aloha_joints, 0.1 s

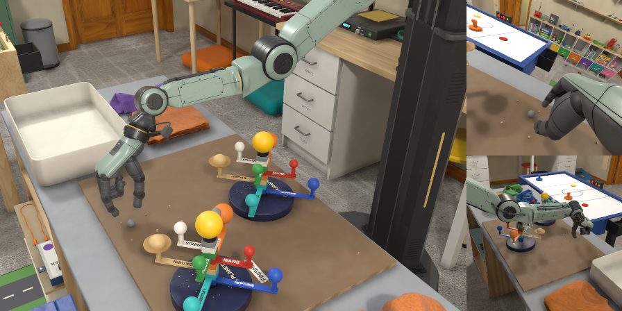R joints -17 49 38 20 -53 -9, 806 312 818, -10 24 -97, 92 39 0, 21, tips 19 29 148, 20 84 150, 8 53 89, -13 48 80. Torso joints 609. Base. Camera 691 1274 1543, -13 -84 -53, -99 16 0
[-0.290, 0.861, 0.663, 0.353, -0.917, -0.155, 0.18, 0.019, 0.029, 0.148, 0.020, 0.084, 0.150, 0.008, 0.053, 0.089, -0.013, 0.048, 0.080, 0.609, 0.000, 0.000, 0.000]

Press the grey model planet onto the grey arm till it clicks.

[-0.310, 0.865, 0.615, 0.350, -0.865, -0.150, 0.13, 0.020, 0.031, 0.149, 0.020, 0.080, 0.149, 0.008, 0.053, 0.089, -0.013, 0.049, 0.079, 0.609, 0.000, 0.000, 0.000]
